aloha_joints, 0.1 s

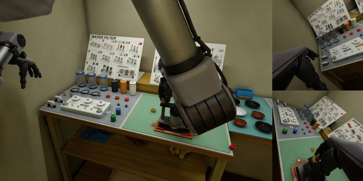R joints -12 30 103 39 -54 -15, 416 -392 156, -1 0 -100, 95 32 -1, 19, tips 14 30 123, 22 66 125, 5 63 124, -12 41 57, -27 39 53. L joints -5 -12 117 -9 -74 -5, 436 223 235, 0 0 -100, -100 0 0, 96, tips 15 12 123, 26 -105 124, 5 -106 125, -16 -106 122, -40 -102 103. Torso joints 720. Base. Camera -274 -277 569, 88 2 -47, 3 -100 1
[-0.094, -0.202, 2.042, -0.154, -1.296, -0.094, 1.00, 0.015, 0.012, 0.123, 0.026, -0.105, 0.124, 0.005, -0.106, 0.125, -0.016, -0.106, 0.122, -0.040, -0.102, 0.103, -0.202, 0.526, 1.789, 0.672, -0.942, -0.264, 0.20, 0.014, 0.030, 0.123, 0.022, 0.066, 0.125, 0.005, 0.063, 0.124, -0.012, 0.041, 0.057, -0.027, 0.039, 0.053, 0.720, 0.000, 0.000, 0.000]

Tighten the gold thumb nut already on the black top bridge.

[-0.093, -0.200, 2.041, -0.154, -1.296, -0.094, 1.00, 0.015, 0.012, 0.123, 0.026, -0.105, 0.124, 0.005, -0.106, 0.125, -0.016, -0.106, 0.122, -0.040, -0.102, 0.103, -0.218, 0.355, 1.808, 0.188, -0.950, 0.267, 0.05, 0.017, 0.041, 0.120, 0.021, 0.058, 0.123, 0.005, 0.061, 0.123, -0.012, 0.042, 0.056, -0.027, 0.040, 0.051, 0.720, 0.000, 0.000, 0.000]
